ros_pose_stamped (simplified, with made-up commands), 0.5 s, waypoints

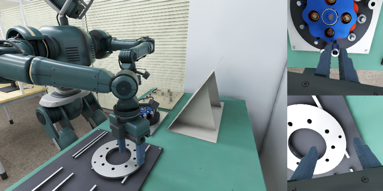R 576 -284 54, 0 0 -100, 97 -26 0, 65. L 408 -13 84, 0 0 -100, -17 -99 0, 15. Base. Camera 780 -574 363, -44 82 -35, 89 46 -3
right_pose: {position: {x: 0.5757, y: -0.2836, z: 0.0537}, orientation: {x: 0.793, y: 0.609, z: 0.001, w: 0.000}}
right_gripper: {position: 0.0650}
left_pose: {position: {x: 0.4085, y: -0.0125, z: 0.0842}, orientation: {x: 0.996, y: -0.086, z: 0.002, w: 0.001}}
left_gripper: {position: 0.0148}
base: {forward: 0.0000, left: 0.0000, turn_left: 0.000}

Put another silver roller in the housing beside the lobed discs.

right_pose: {position: {x: 0.5758, y: -0.2837, z: 0.0537}, orientation: {x: 0.793, y: 0.609, z: 0.001, w: 0.000}}
left_pose: {position: {x: 0.4084, y: -0.0119, z: 0.0730}, orientation: {x: 0.996, y: -0.087, z: -0.011, w: 0.003}}
left_gripper: {position: 0.0076}
base: {forward: 0.0000, left: -0.0001, turn_left: 0.000}
